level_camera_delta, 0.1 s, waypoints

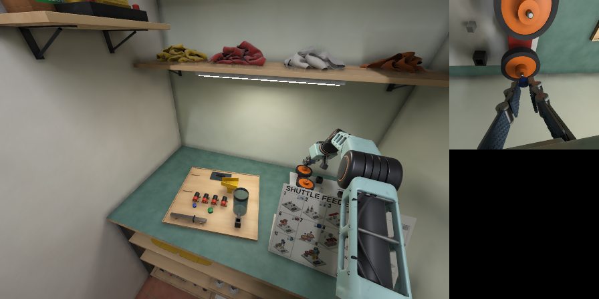R 465 578 724, 0 85 53, -100 0 -1, 19. Base. Camera 756, 0 56 83, 100 0 0

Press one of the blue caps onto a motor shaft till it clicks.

R500512500500500500481 B500500500
